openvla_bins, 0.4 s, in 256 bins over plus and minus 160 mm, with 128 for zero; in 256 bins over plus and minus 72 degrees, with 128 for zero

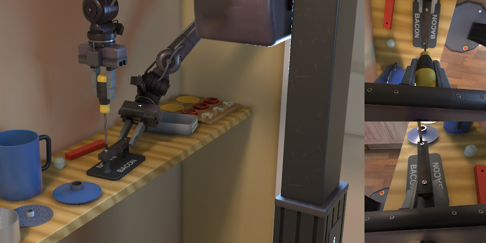R -150 54 1632, -35 78 -53, -91 -15 39, 25. L -192 -71 1482, 0 94 33, 90 15 -41, 28. Base. Camera 1500, 1 -94 -33

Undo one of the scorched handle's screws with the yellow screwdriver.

128 128 128 128 128 128 0 126 129 129 128 207 156 0 128 128 128
